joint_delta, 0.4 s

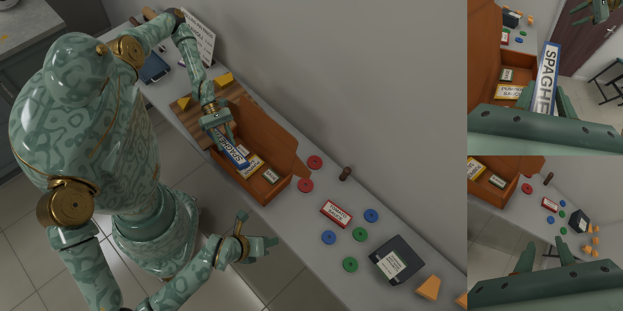R joints 48 52 -45 114 74 -72 -22, 538 -200 235, 60 39 -70, 78 -10 61, 40. L joints 35 70 -68 133 34 -18 -141, 370 135 173, 49 -74 -46, -78 -60 14, 41. Torso joints 396. Base. Camera 480 -458 1227, -7 46 -88, 99 13 -1

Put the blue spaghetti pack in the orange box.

R499500500500500501499500 L576351503451591152629496 B500500500
